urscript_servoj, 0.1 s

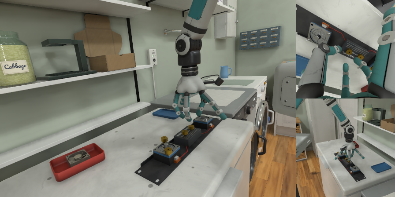R joints -21 32 117 0 31 -76, 494 167 88, 0 0 -100, -12 99 0, 48, tips 0 -31 147, 113 -37 129, 19 26 147, -19 26 147, -113 -37 129. Torso joints 772. Base. Camera -27 470 313, 94 -25 -24, -29 -95 -11
servoj([-0.3666, 0.5629, 2.0376, -0.0039, 0.5400, -1.3238])
rq_move(178)
set_thumb([0.000, -0.031, 0.147])
set_index([0.113, -0.037, 0.129])
set_middle([0.019, 0.026, 0.147])
set_ring([-0.019, 0.026, 0.147])
set_little([-0.113, -0.037, 0.129])
set_torso([0.772])
set_base([0.000, 0.000, 0.0000])

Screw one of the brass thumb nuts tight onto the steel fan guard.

servoj([-0.4589, 0.5506, 2.0615, 0.0056, 0.5236, -1.0215])
rq_move(191)
set_thumb([0.000, -0.029, 0.146])
set_middle([0.018, 0.025, 0.146])
set_ring([-0.018, 0.025, 0.146])
set_little([-0.113, -0.036, 0.130])
set_base([0.000, 0.000, -0.0001])
